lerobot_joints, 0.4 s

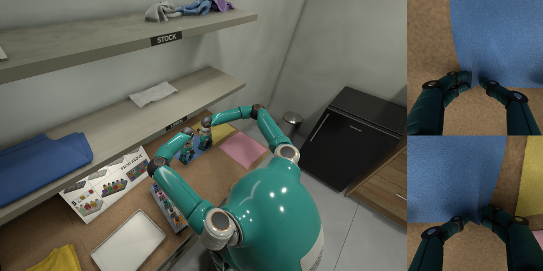R joints 111 59 -89 94 -85 76 -33, 543 -165 17, 0 -1 -100, 2 -100 1, 18, tips 0 -17 144, 12 19 145, -12 18 145. L joints 116 33 -88 77 -83 78 -20, 540 -10 17, -1 1 -100, 3 -100 -1, 17, tips 0 16 144, 12 -19 146, -12 -17 145. Torso joints 393. Base. Camera -28 435 949, 50 -51 -70, -68 -73 5
{"right_j1.pos": 110.8, "right_j2.pos": 59.1, "right_j3.pos": -89.0, "right_j4.pos": 93.8, "right_j5.pos": -84.8, "right_j6.pos": 76.0, "right_j7.pos": -33.3, "right_grip.pos": 14, "right_thumb_x.pos": 0.0, "right_thumb_y.pos": -16.8, "right_thumb_z.pos": 143.6, "right_index_x.pos": 11.5, "right_index_y.pos": 18.9, "right_index_z.pos": 145.4, "right_middle_x.pos": -11.5, "right_middle_y.pos": 17.8, "right_middle_z.pos": 145.3, "left_j1.pos": 115.8, "left_j2.pos": 32.7, "left_j3.pos": -88.2, "left_j4.pos": 77.1, "left_j5.pos": -83.2, "left_j6.pos": 78.5, "left_j7.pos": -20.0, "left_grip.pos": 13, "left_thumb_x.pos": 0.0, "left_thumb_y.pos": 15.9, "left_thumb_z.pos": 143.7, "left_index_x.pos": 11.5, "left_index_y.pos": -18.5, "left_index_z.pos": 145.6, "left_middle_x.pos": -11.5, "left_middle_y.pos": -17.4, "left_middle_z.pos": 145.2, "t1.pos": 392.7, "forward.pos": 0.0, "left.pos": 0.0, "turn_left.pos": 0.0}

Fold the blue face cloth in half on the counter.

{"right_j1.pos": 110.7, "right_j2.pos": 58.7, "right_j3.pos": -89.0, "right_j4.pos": 93.5, "right_j5.pos": -84.8, "right_j6.pos": 75.9, "right_j7.pos": -33.3, "right_grip.pos": 11, "right_thumb_x.pos": 0.0, "right_thumb_y.pos": -16.2, "right_thumb_z.pos": 143.6, "right_index_x.pos": 11.5, "right_index_y.pos": 15.9, "right_index_z.pos": 145.3, "right_middle_x.pos": -11.5, "right_middle_y.pos": 14.4, "right_middle_z.pos": 145.4, "left_j1.pos": 115.7, "left_j2.pos": 32.2, "left_j3.pos": -88.2, "left_j4.pos": 76.6, "left_j5.pos": -83.1, "left_j6.pos": 78.3, "left_j7.pos": -20.1, "left_grip.pos": 9, "left_thumb_x.pos": 0.0, "left_thumb_y.pos": 13.6, "left_thumb_z.pos": 143.7, "left_index_x.pos": 11.5, "left_index_y.pos": -14.2, "left_index_z.pos": 145.8, "left_middle_x.pos": -11.5, "left_middle_y.pos": -14.6, "left_middle_z.pos": 145.3, "t1.pos": 392.4, "forward.pos": 0.0, "left.pos": 0.0, "turn_left.pos": 0.0}
